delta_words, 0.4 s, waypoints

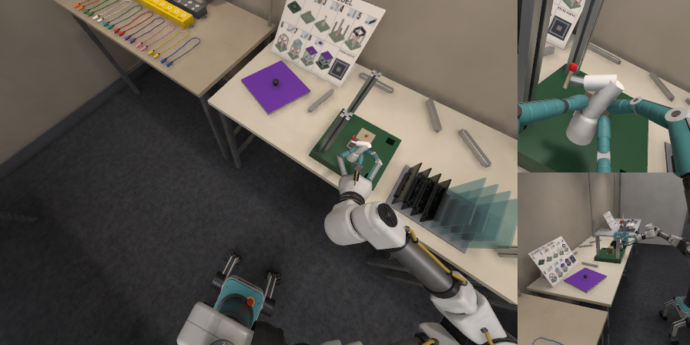R 336 550 277, 46 34 82, 85 11 -52, 18, tips 0 -26 199, 10 6 200, -8 5 198. Base. Head 24 69. Camera 1557, -1 93 36, 100 1 0

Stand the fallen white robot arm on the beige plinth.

R right 57 up 33 away 61 tipaway 11 tipright 7 close 15t500510498i497491498m499498500 B500500500
